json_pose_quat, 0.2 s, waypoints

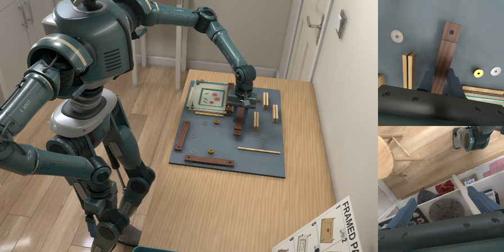R 222 -352 16, 0 -1 -100, 1 100 -1, 110. L 491 269 46, 0 0 -100, -99 -14 0, 27. Base. Camera 702 -1020 1003, -25 75 -61, 94 34 4
{"right": {"position": [0.222, -0.352, 0.016], "rotation": [0.000, -0.004, -1.000, 0.004], "gripper": 0.110}, "left": {"position": [0.491, 0.269, 0.046], "rotation": [0.001, 0.755, -0.656, 0.002], "gripper": 0.027}, "base": [0.000, 0.000, 0.000]}

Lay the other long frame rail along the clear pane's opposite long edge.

{"right": {"position": [0.222, -0.353, 0.016], "rotation": [0.000, 0.000, -1.000, 0.000]}, "left": {"position": [0.397, 0.314, 0.105], "gripper": 0.001}}
